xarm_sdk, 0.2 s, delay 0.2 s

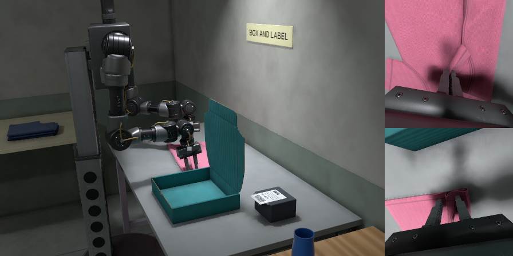R 367 -200 20, 14 2 -99, -98 -14 -14, 31. L 424 93 37, 2 -3 -100, -95 30 -3, 4. Base. Camera 22 -1912 781, 19 93 -30, 98 -22 -4
right.set_servo_cartesian([366.7, -199.7, 20.0, -171.9, 0.0, -82.0])
right.set_gripper_position(243)
left.set_servo_cartesian([423.6, 92.5, 37.5, -178.5, -1.4, -107.5])
left.set_gripper_position(29)
base.move(0.0, 0.0, 0.0)

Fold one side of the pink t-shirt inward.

right.set_servo_cartesian([367.0, -200.2, 18.9, -171.8, 0.0, -82.0])
right.set_gripper_position(244)
left.set_servo_cartesian([396.3, 95.0, 66.5, -176.5, -4.5, -103.5])
left.set_gripper_position(0)
base.move(0.2, 0.0, 0.0)
